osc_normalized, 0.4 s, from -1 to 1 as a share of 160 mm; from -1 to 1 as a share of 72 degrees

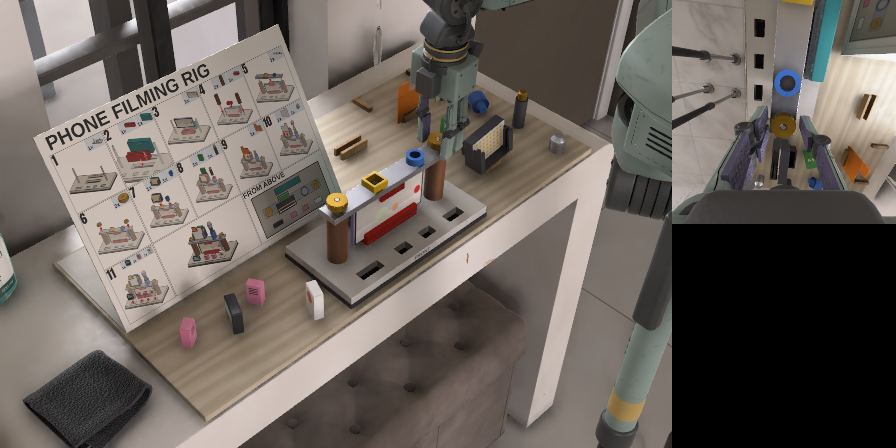R 544 75 150, 0 1 -100, 99 13 0, 40. Base. Camera -235 953 1039, 56 -48 -68, -65 -76 0

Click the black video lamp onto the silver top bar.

[0.004, -0.040, 0.131, 0.000, 0.001, 0.105, 0.33, 0.000, 0.000, 0.000]
